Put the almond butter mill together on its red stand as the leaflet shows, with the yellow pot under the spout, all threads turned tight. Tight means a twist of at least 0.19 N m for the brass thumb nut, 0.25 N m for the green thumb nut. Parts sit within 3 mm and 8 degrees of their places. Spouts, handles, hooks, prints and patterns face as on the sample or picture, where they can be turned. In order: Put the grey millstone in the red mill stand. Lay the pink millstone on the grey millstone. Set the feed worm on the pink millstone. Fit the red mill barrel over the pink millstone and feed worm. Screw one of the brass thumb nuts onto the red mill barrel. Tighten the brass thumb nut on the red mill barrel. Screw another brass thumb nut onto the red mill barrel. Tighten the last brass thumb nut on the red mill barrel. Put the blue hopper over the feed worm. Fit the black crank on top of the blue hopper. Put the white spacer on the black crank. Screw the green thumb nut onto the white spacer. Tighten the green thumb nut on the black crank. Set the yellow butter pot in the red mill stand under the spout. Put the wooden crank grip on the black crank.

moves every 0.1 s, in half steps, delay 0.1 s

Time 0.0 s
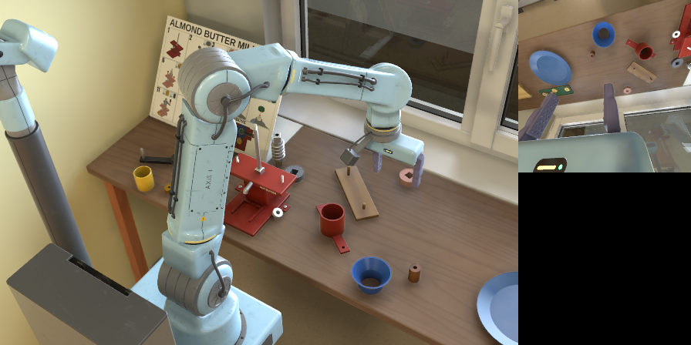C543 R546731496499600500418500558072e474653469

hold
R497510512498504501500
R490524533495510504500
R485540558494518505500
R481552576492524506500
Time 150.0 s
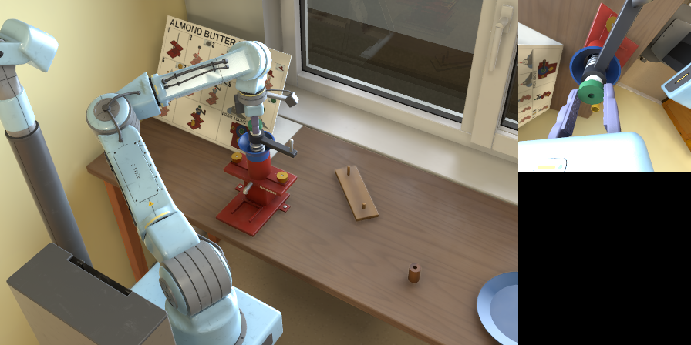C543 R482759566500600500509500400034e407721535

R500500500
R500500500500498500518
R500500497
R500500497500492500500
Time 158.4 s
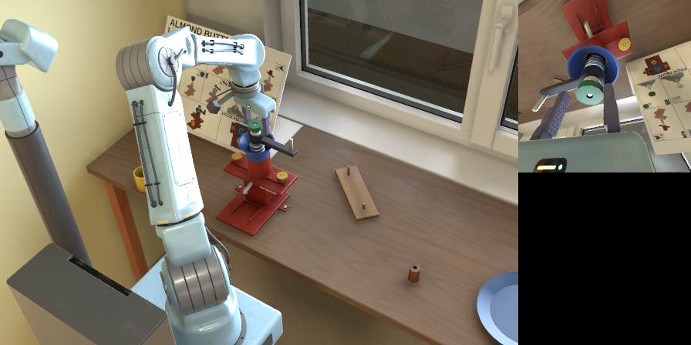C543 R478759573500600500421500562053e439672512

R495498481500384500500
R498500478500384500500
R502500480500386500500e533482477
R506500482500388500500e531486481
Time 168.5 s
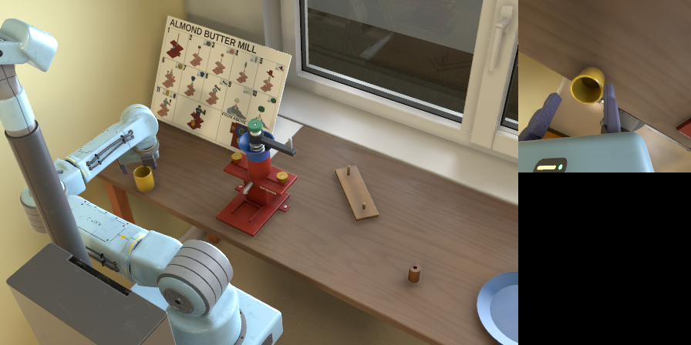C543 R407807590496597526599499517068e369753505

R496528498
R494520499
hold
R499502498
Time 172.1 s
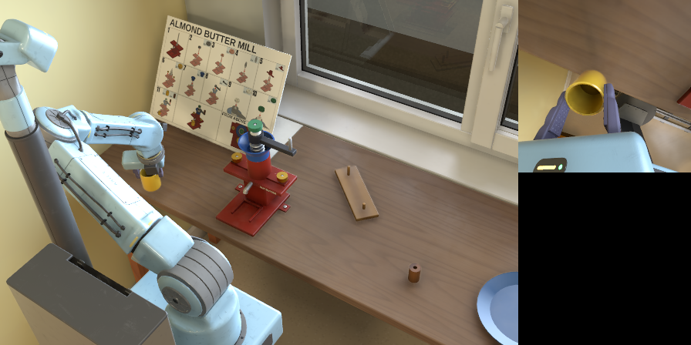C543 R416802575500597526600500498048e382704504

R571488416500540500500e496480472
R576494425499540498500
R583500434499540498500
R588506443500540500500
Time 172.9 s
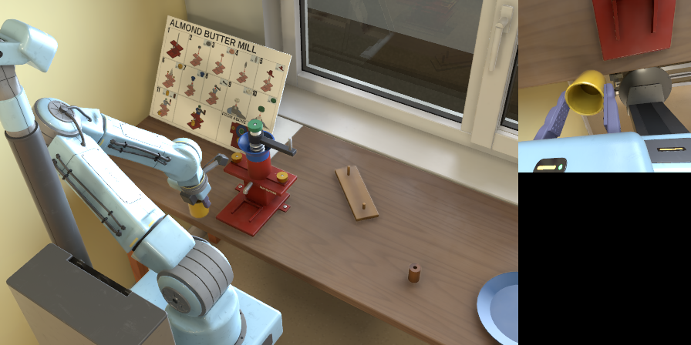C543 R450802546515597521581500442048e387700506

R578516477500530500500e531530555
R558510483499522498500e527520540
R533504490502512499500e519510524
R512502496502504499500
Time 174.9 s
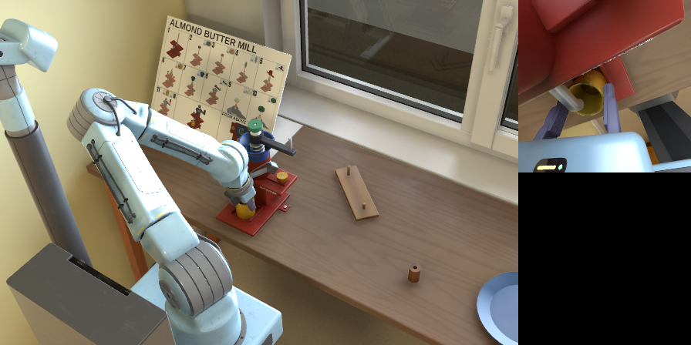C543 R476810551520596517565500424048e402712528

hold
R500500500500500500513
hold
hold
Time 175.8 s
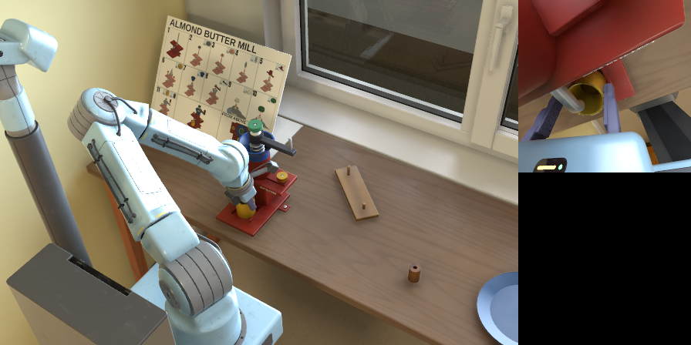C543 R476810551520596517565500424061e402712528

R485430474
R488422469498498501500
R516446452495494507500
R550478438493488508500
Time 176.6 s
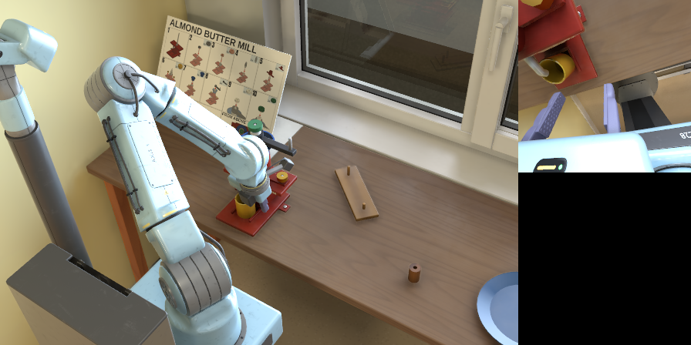C543 R487795533511598515575502434061e421689523

R578512477504452505500
R581512480504446505500e625508523
R584514480507442505483e628512517
R588514476507436502500
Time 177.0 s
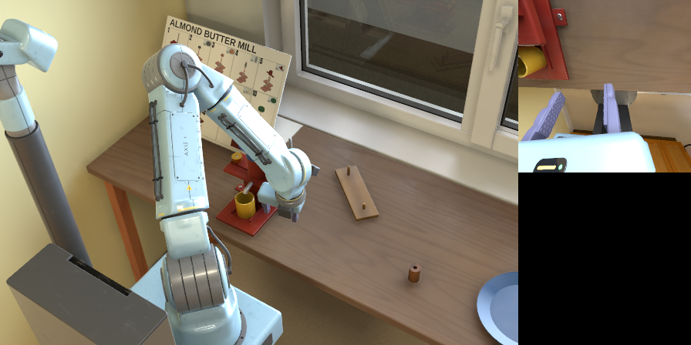C543 R504797527501598520593506465061e449689530

R594512474506432501500
R593510473506430498500
R590510469506430498500
R589510468506430498500
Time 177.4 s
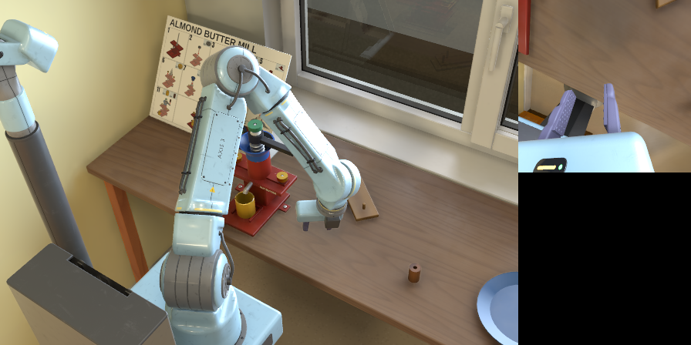C543 R524800521489597522599508515044e477690528

R589512468507430499500
R588510469507430499500
R586510468507430499500
R585510466508428501500
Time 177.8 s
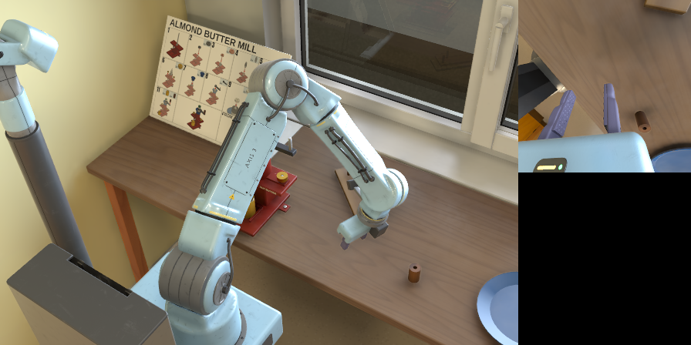C543 R543803514478596518577505563044e501694521

R585510466507430502500e578536464
R582510466505432503500
R572510469505440503500
R557508473504454502500
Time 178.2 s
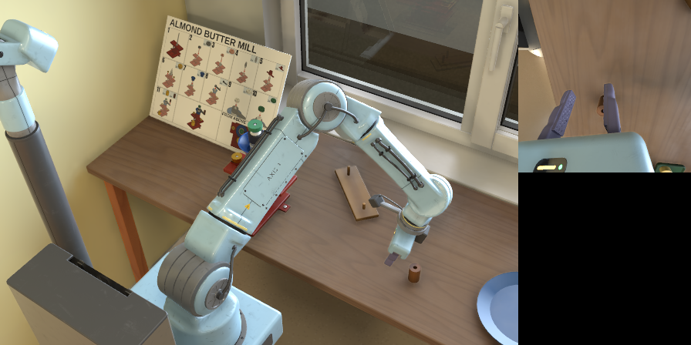C543 R562805507469595509534502594044e518701512

R538504483501470502500
R516502495501484502500
hold
R500500500
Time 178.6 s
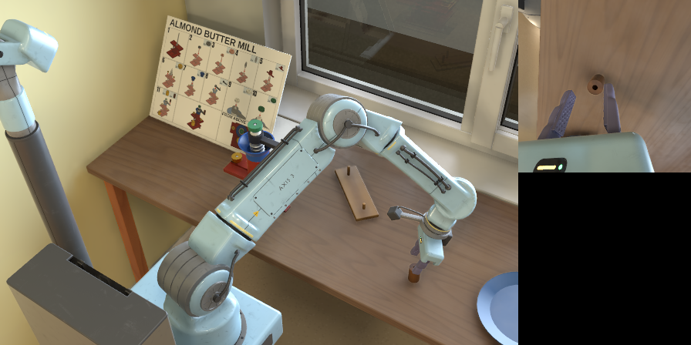C543 R571806502465594503508500600044e526706507

hold
R500504500
R499516498
R499530498
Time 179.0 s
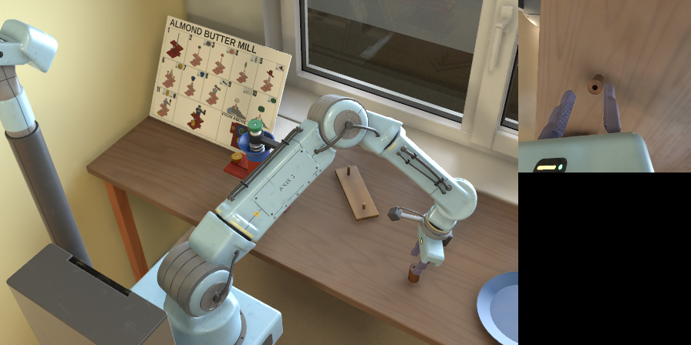C543 R571807502465594503508500600044e526706507

R499536498
R499534498
R501526494
R501516494
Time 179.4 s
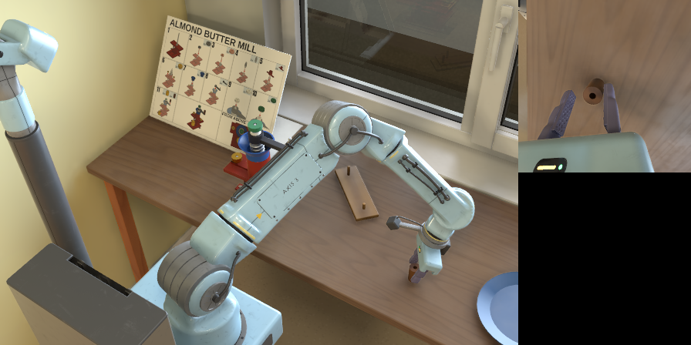C543 R570814502465594503508500600044e528710508

R500508497
hold
hold
R500500500500500500460
R500500500500500500460
R500500500500500500460
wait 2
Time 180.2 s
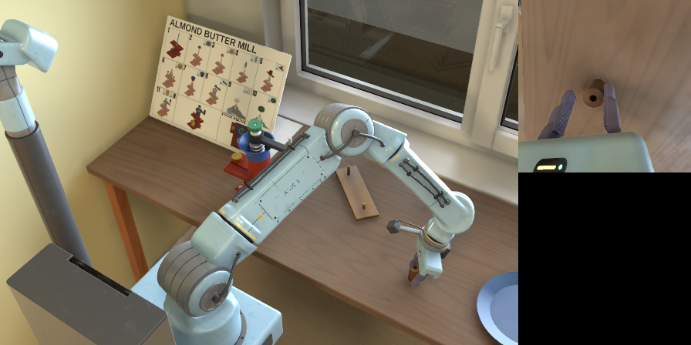C543 R571816501465594503509500600044e529712508

hold
R500500500500500500460
R500500500500500500469
hold
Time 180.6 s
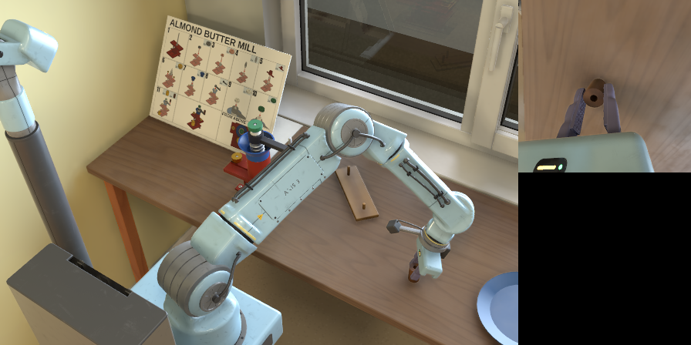C543 R571816501465594503509500600026e529712508

hold
hold
hold
R500476500
R500450500
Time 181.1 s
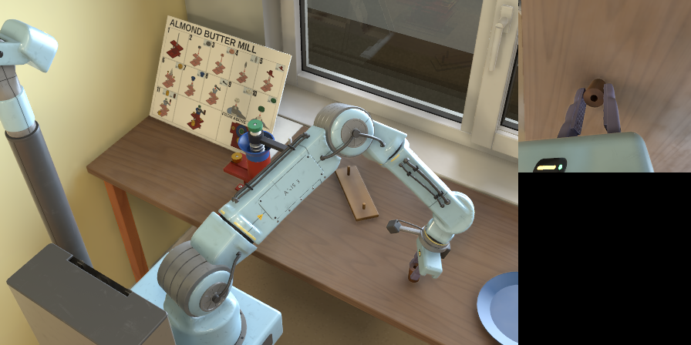C543 R571816501465594503509500600025e529712508

R497434500
R492432503e472456499
R475432520500494500500
R456434537500490500500
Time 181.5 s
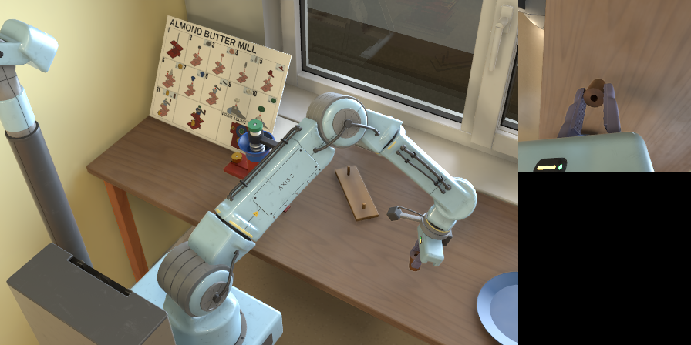C543 R570803501465594503509500600025e525703507

R443436547500488500500
R437434552500486500500
R432434553498484501500
R431434554498484501500
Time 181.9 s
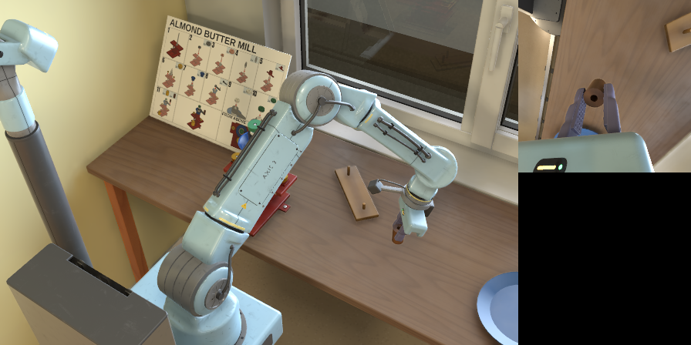C543 R559789511466594500500500600025e511690509

R432434553500486500500
R432434553500486500500
R434436552501486502500e435462498
R435436554501486502500
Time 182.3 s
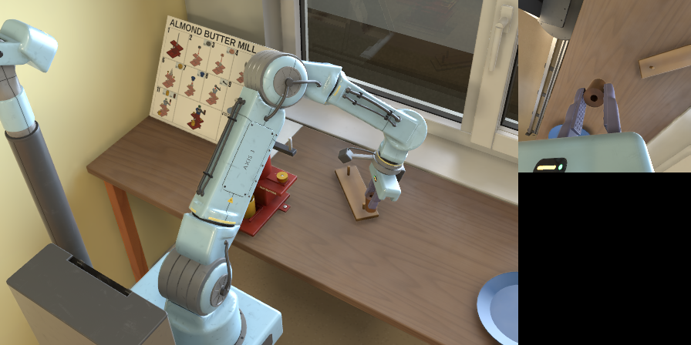C543 R544774523466594496489501599025e496679509

R434434555500486500500
R434434555500486500500
R432434553498486501500
R434436552498486501500
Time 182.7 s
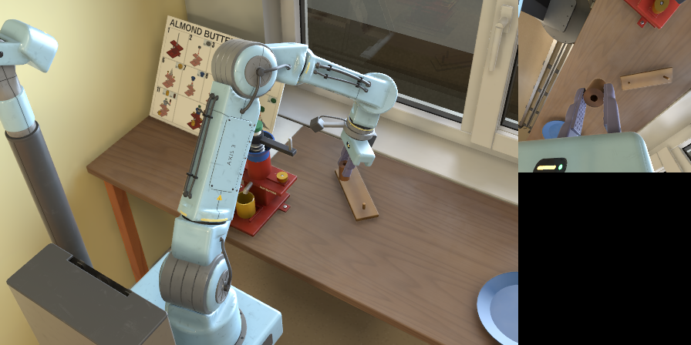C543 R529760535467594492478500598025e482671507

R432442556501484502500
R428452557501484502500
R425474559500484500500
R425496559500484500500
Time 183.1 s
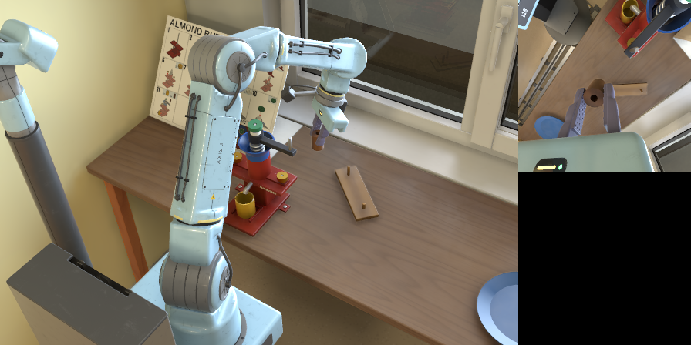C543 R514747547468594488467500594025e473667505

R440512550501488502500e471510525
R459516532501492502500
R480512516500496500500
hold
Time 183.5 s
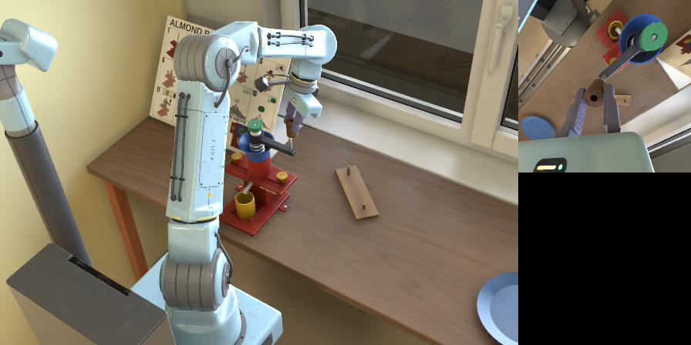C543 R501748557469594485458500591025e467669509

hold
hold
R502510499
R502520499
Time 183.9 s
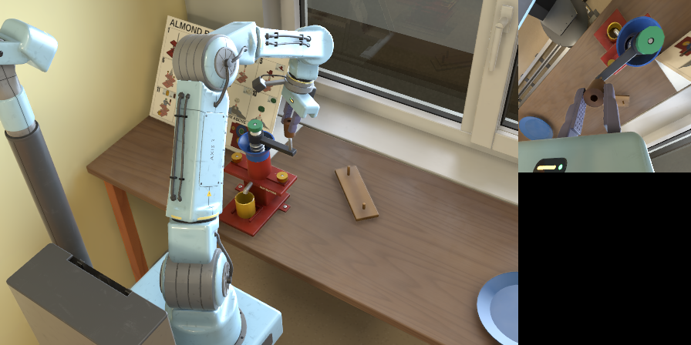C543 R500749558469594485458500591025e466669509

R500524500
R500522500
R502528499
R500536500
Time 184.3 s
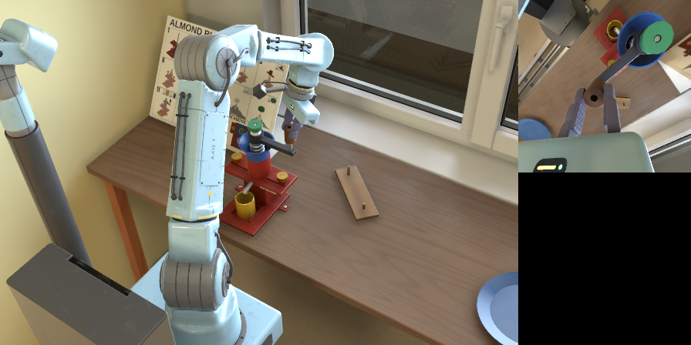C543 R501754558469594485458500591025e467670511

R500534500
R500526500
R502512499
hold
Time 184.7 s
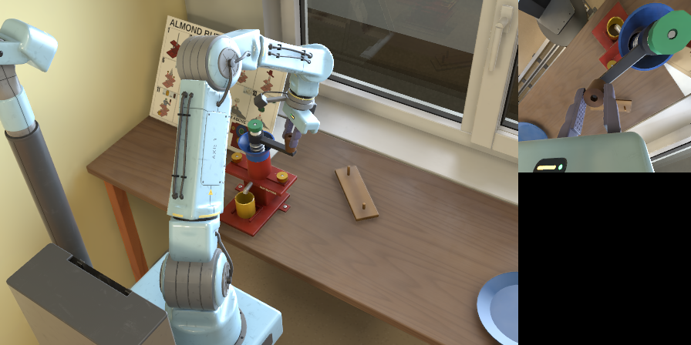C543 R501760558469594485458501591025e467672514

R500502500
hold
R500502500500500500512
hold
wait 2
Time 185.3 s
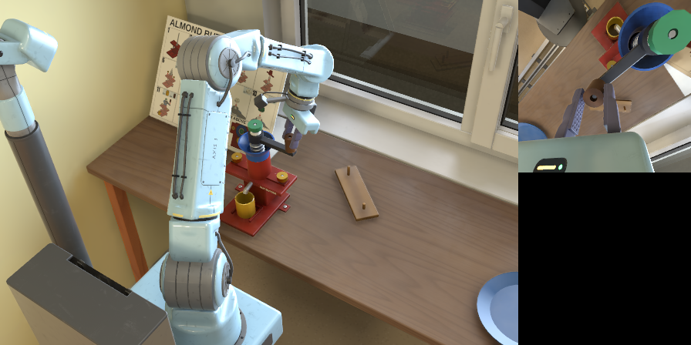C543 R500760558469594485458500591033e467672514

R503496500
R508476507
R515454509500500500535
R532442485
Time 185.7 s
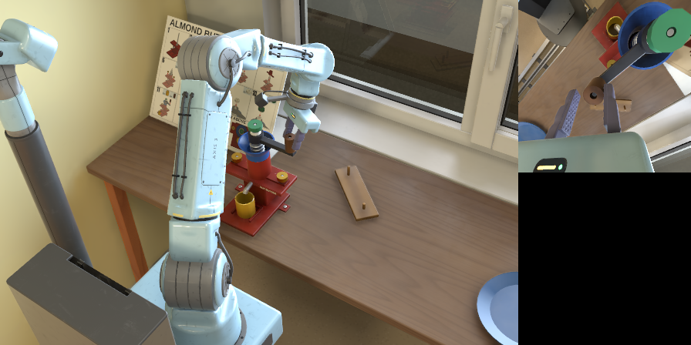C543 R501758559469594485458500591037e468672513

R549440456
R556446435
R554458429
R544470443
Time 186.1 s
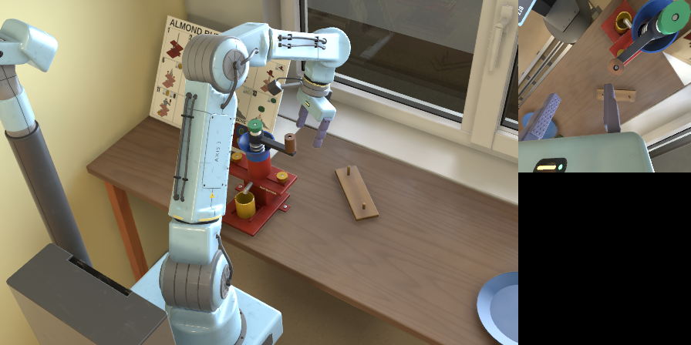C543 R511746551469594485458500591072e471667506

R532480460
R515490480
hold
hold
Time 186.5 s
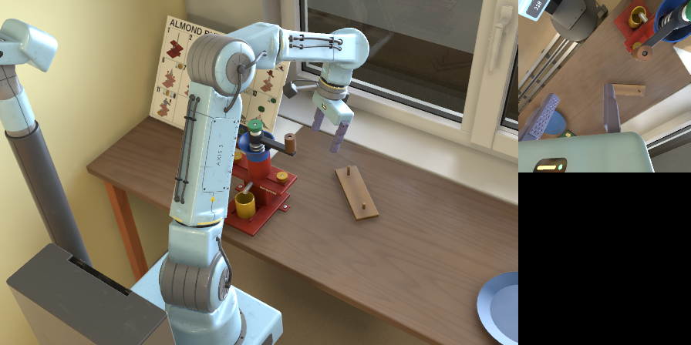C543 R518741541468594485458500591072e474665500

hold
hold
hold
hold
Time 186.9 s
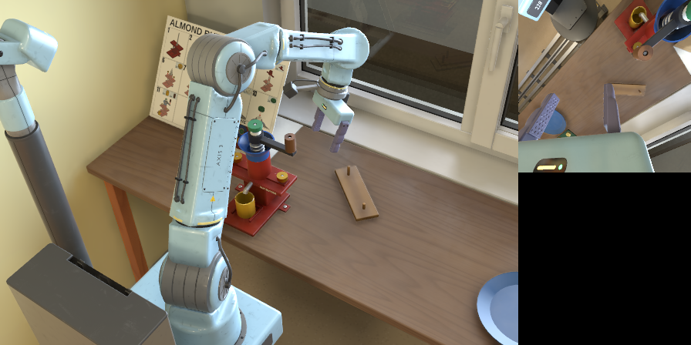C543 R518741541469594485458500591072e474665500

hold
hold
hold
hold
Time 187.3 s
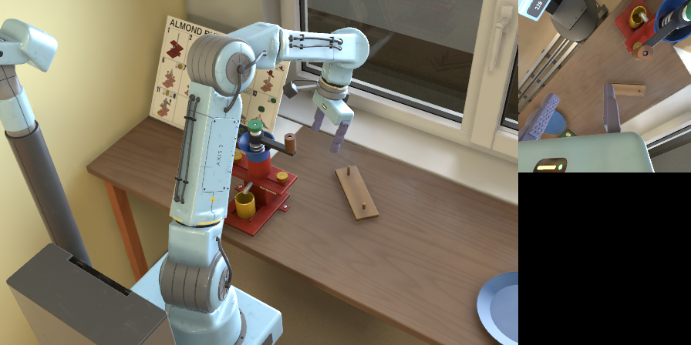C543 R518741541469594485458500591072e474665500

done
